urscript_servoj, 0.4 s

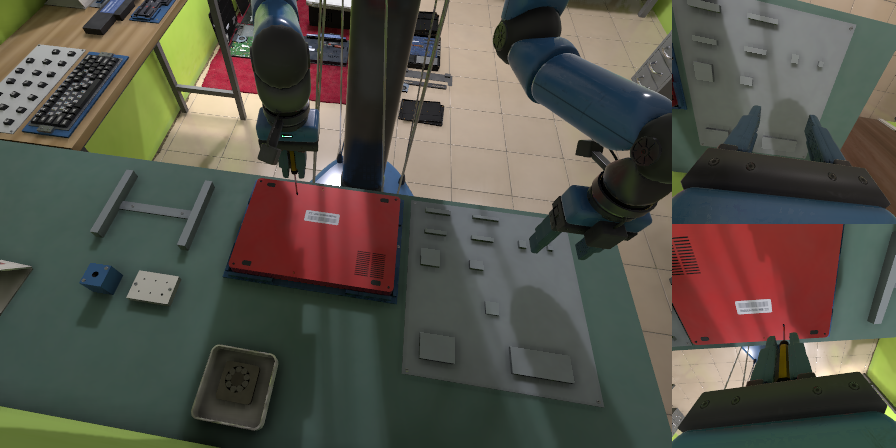R joints -18 -5 114 0 -109 -169, 382 -120 126, 0 -1 -100, 12 -99 1, 18. L joints 17 10 98 0 -108 -17, 473 337 136, 0 1 -100, 0 100 1, 63. Torso joints 788. Base. Camera 789 14 633, -51 -7 -86, -16 99 2
servoj([-0.3113, -0.0907, 1.9860, -0.0062, -1.8986, -2.9531]) # right
rq_move(207) # right
servoj([0.2962, 0.1658, 1.7183, -0.0046, -1.8793, -0.2994]) # left
rq_move(84) # left
set_torso([0.788])
set_base([0.000, 0.000, 0.0000])

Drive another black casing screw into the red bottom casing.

servoj([-0.4898, -0.1438, 2.0142, 0.0034, -1.8751, -2.9283]) # right
rq_move(254) # right
servoj([0.2958, 0.1664, 1.7172, -0.0045, -1.8787, -0.2990]) # left
